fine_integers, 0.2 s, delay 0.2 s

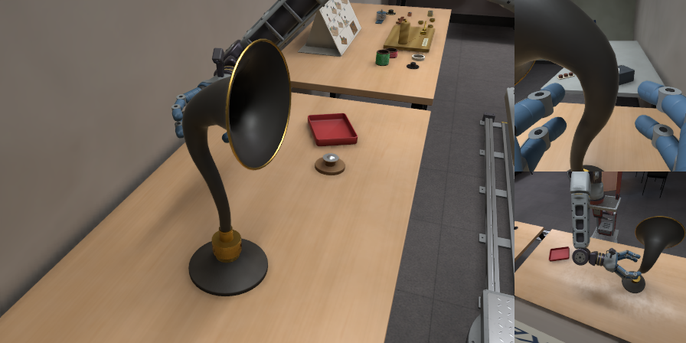R 849 425 289, -13 99 -11, 99 13 0, 67, tips 18 -40 147, 18 43 147, -18 43 147, -18 -43 147. Camera 478 1094 677, 31 -78 -54, -93 -36 -2
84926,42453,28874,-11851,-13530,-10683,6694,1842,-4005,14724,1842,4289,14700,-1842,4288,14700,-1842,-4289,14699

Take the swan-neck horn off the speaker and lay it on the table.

84387,46024,28553,-11773,-13582,-10609,5648,1842,-3481,14683,1842,3587,14677,-1842,3586,14677,-1842,-3588,14676
